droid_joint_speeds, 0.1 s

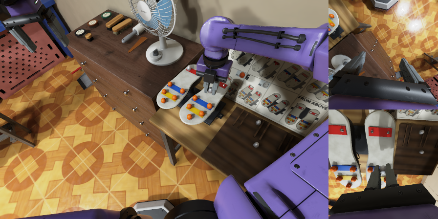R joints 132 63 34 102 -51 -84 -95, 486 -380 211, -1 -1 -100, -54 -84 1, 18. L joints 140 -3 23 62 17 -96 51, 588 100 417, 0 0 -100, 0 100 0, 94. Torso joints 811. Base. Camera 111 -238 681, 56 5 -83, -10 -99 -13

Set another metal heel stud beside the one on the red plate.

[-0.74, -0.69, 0.51, -1.17, 0.42, -0.10, -1.77, 1.00, 0.00, 0.00, 0.00, 0.00, 0.00, 0.00, 0.00, 0.00, 0.000, 0.000, 0.000, 0.00]
